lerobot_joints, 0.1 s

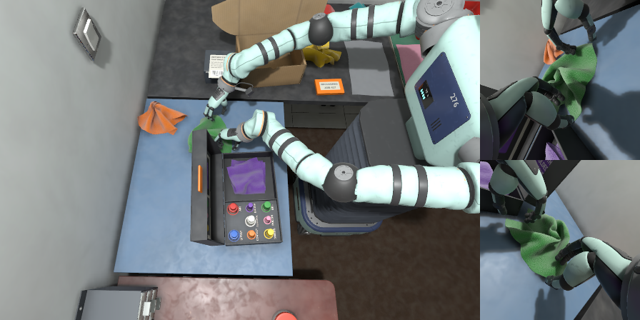R joints 64 32 -53 49 93 -49 -3, 663 -150 39, -1 10 -100, 83 56 5, 34, tips 12 16 104, 17 63 105, 3 62 106. L joints 79 12 -85 53 56 -63 78, 625 -24 34, 9 16 -98, -97 25 -5, 32, tips 13 -17 104, 18 -61 105, 3 -62 105. Torso joints 265. Base. Camera 600 379 870, -2 -39 -92, -100 1 2
{"right_j1.pos": 63.6, "right_j2.pos": 32.0, "right_j3.pos": -53.5, "right_j4.pos": 48.7, "right_j5.pos": 92.7, "right_j6.pos": -48.9, "right_j7.pos": -2.6, "right_grip.pos": 42, "right_thumb_x.pos": 12.4, "right_thumb_y.pos": 16.1, "right_thumb_z.pos": 104.2, "right_index_x.pos": 17.5, "right_index_y.pos": 62.7, "right_index_z.pos": 105.4, "right_middle_x.pos": 3.1, "right_middle_y.pos": 62.4, "right_middle_z.pos": 105.5, "left_j1.pos": 79.4, "left_j2.pos": 12.1, "left_j3.pos": -84.5, "left_j4.pos": 52.9, "left_j5.pos": 56.2, "left_j6.pos": -62.5, "left_j7.pos": 78.0, "left_grip.pos": 40, "left_thumb_x.pos": 12.5, "left_thumb_y.pos": -17.1, "left_thumb_z.pos": 104.4, "left_index_x.pos": 17.8, "left_index_y.pos": -61.5, "left_index_z.pos": 105.3, "left_middle_x.pos": 3.0, "left_middle_y.pos": -61.7, "left_middle_z.pos": 105.3, "t1.pos": 265.3, "forward.pos": 0.0, "left.pos": 0.0, "turn_left.pos": 0.0}

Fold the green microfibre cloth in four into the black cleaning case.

{"right_j1.pos": 63.2, "right_j2.pos": 29.9, "right_j3.pos": -52.7, "right_j4.pos": 44.8, "right_j5.pos": 93.3, "right_j6.pos": -47.6, "right_j7.pos": -6.4, "right_grip.pos": 42, "right_thumb_x.pos": 12.6, "right_thumb_y.pos": 15.9, "right_thumb_z.pos": 104.3, "right_index_x.pos": 17.4, "right_index_y.pos": 62.7, "right_index_z.pos": 105.4, "right_middle_x.pos": 3.2, "right_middle_y.pos": 62.5, "right_middle_z.pos": 105.5, "left_j1.pos": 78.5, "left_j2.pos": 10.7, "left_j3.pos": -84.9, "left_j4.pos": 50.4, "left_j5.pos": 55.2, "left_j6.pos": -60.7, "left_j7.pos": 77.2, "left_grip.pos": 40, "left_thumb_x.pos": 12.6, "left_thumb_y.pos": -16.9, "left_thumb_z.pos": 104.4, "left_index_x.pos": 17.8, "left_index_y.pos": -61.5, "left_index_z.pos": 105.3, "left_middle_x.pos": 3.0, "left_middle_y.pos": -61.8, "left_middle_z.pos": 105.3, "t1.pos": 265.2, "forward.pos": 0.0, "left.pos": 0.0, "turn_left.pos": 0.0}
